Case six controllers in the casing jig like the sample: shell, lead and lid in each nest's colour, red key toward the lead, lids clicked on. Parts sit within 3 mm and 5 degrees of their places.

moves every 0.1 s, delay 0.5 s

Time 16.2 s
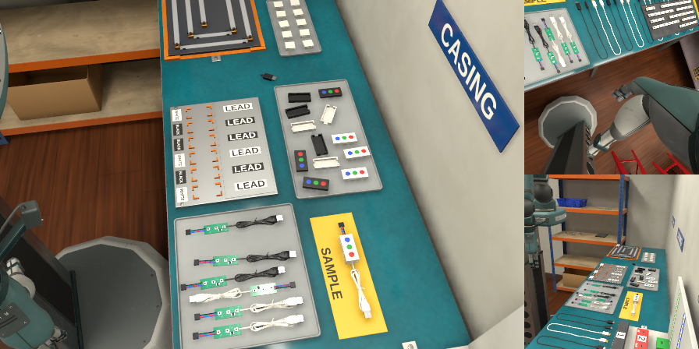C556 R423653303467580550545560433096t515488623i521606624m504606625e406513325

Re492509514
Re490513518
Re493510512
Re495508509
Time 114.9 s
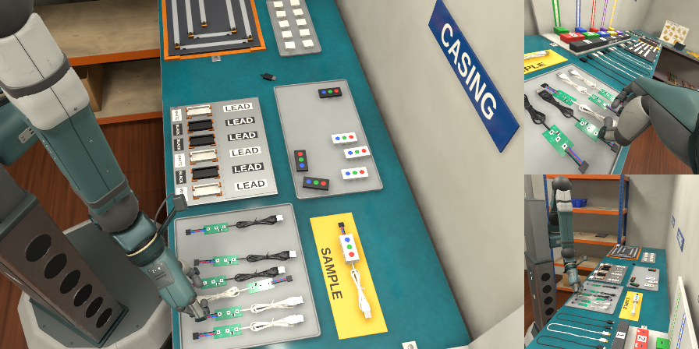C556 R472703324525596515543503410011t517528607i517565607m506543574e427569356

R505491505502466521500
R505493506503464520500
R506494506504464519500
R506496506506464517500
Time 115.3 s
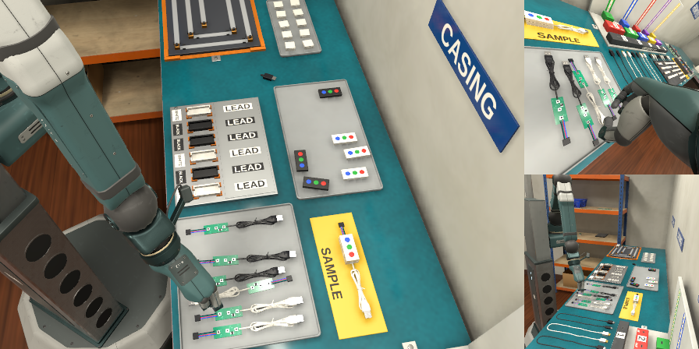C556 R471699325487598513573518434011t517528607i517565607m506543574e425564361

R506497507507463516500
R507498508509463515500
R507499509510463514500
R507500509511463513500
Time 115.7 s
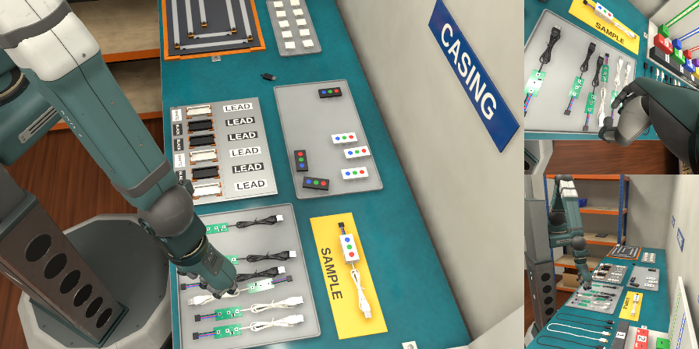C556 R472695327454589500587545479011t517528607i517565607m506543574e428565363

R506501509513464512500
R506502510515464511500
R506502511516464510500
R506502511517465509500
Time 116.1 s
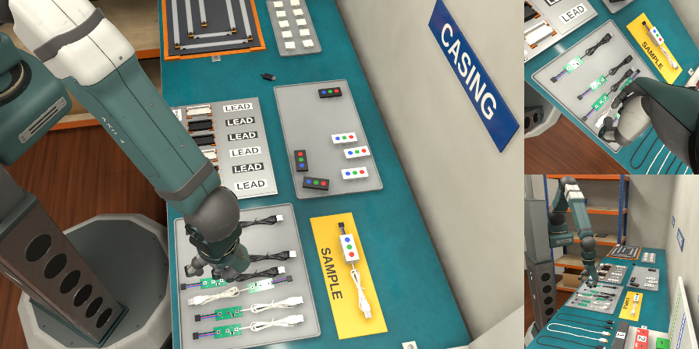C556 R475694330441578480571563532011t517528607i517565607m506543574e435573363

R505503511519466508500
R505503512521467508500
R504503513522468507500
R504503514524468506500
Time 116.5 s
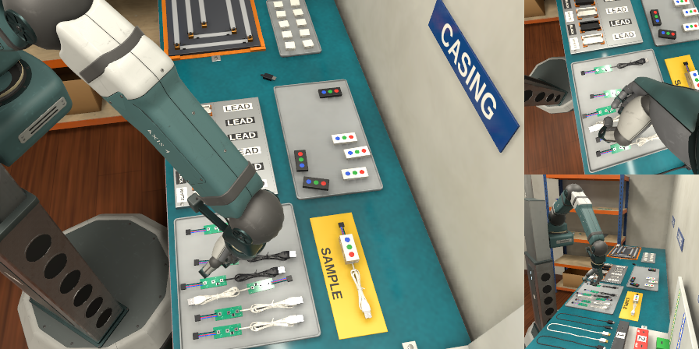C556 R478694333444574464531560574011t517528607i517565607m506543574e442582364

R504502513526470506500
R503502512525473505500
R502502508516484503500
hold
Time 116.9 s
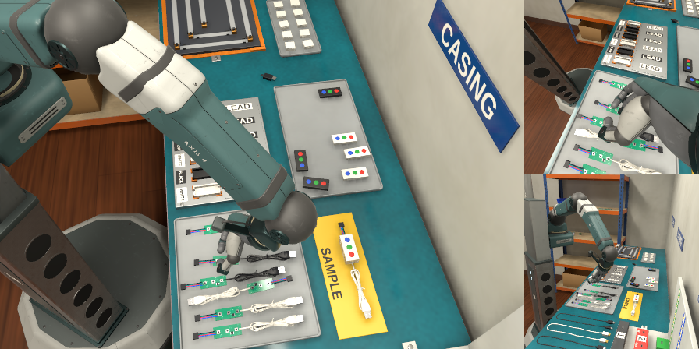C556 R480696338454580462482534592011t517528607i517565607m506543574e449593365

R499500501501499500500
hold
hold
hold
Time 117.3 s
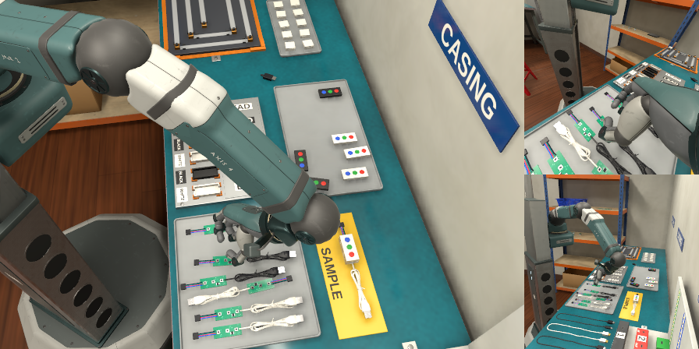C556 R482697344460588474447501585011t517528607i517565607m506543574e453604367

B507500496
B520500489
B534499480
R502500502 B545499473
B553498469
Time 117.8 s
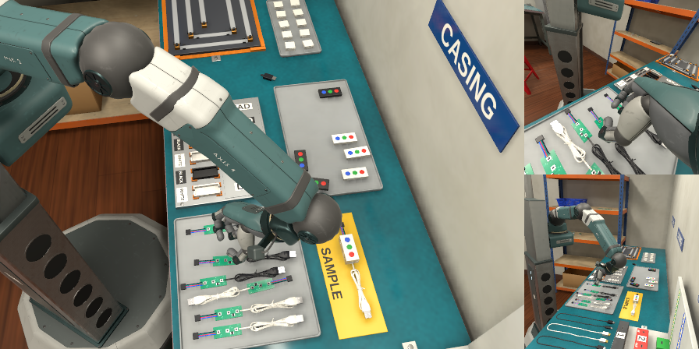C556 R482697344461588474446500584011t517528607i517565607m506543574e453604367

R500500500 B559498466
B561498465
B560498466
B556498468
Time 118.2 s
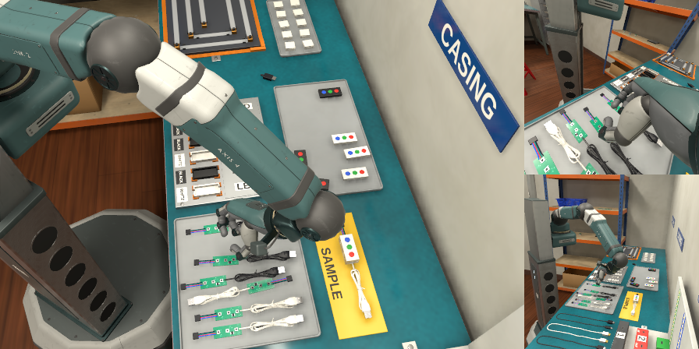C556 R485697348460588476450500587011t517528607i517565607m506543574e458604374

B549499472
B538499479
B525499485
B512500493
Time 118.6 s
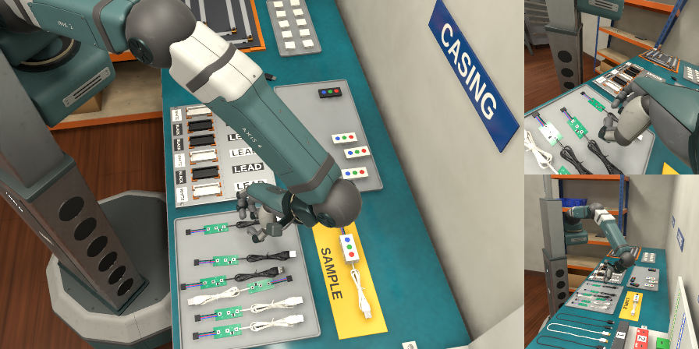C556 R494697358457588480459500591011t517528607i517565607m506543574e470604386

hold
hold
R500500500
hold
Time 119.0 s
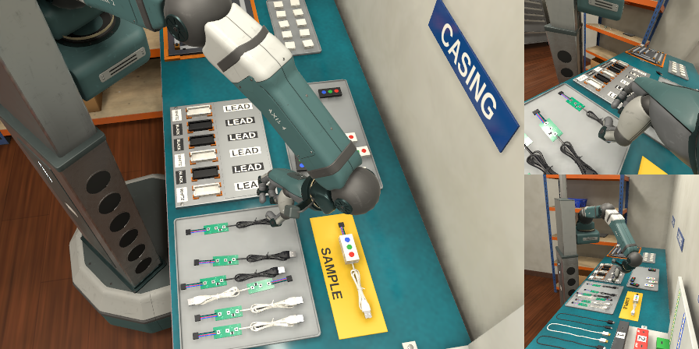C556 R501697365456588484466501594011t517528607i517565607m506543574e478604394

hold
hold
R500510500
R500521500
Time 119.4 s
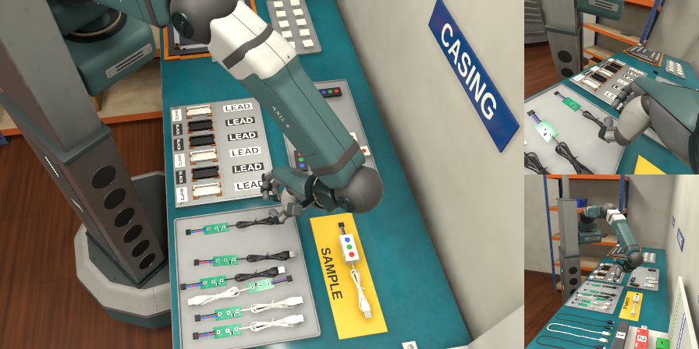C556 R502697365456588484467500594011t517528607i517565607m506543574e479604394

R500527500
R501527500
R500521500
R500514501
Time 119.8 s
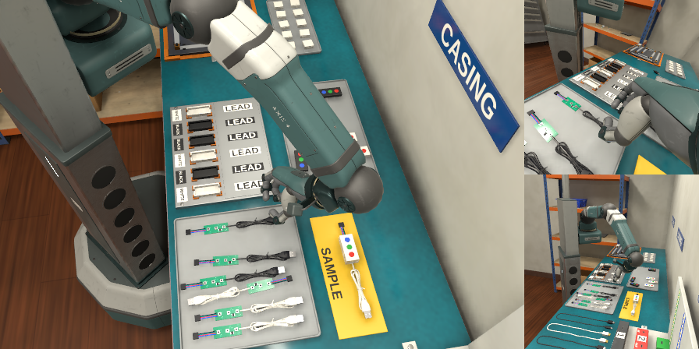C556 R502697365456588484467501594011t517528607i517565607m506543574e479605394

R500507500
hold
R500500496
R501500493
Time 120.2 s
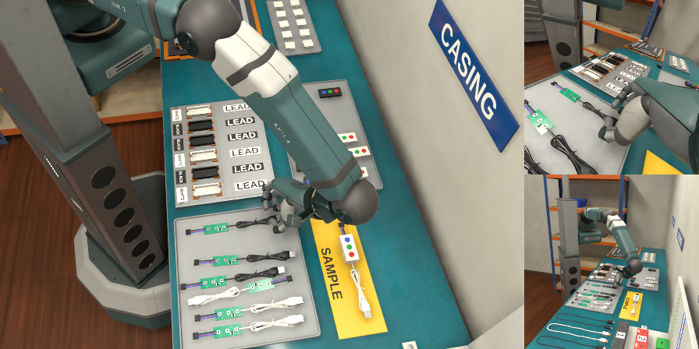C556 R502709365456588484467500594011t517528607i517565607m506543574e480614393

R501500491501501499500
R500499492
R500498497
R501495502
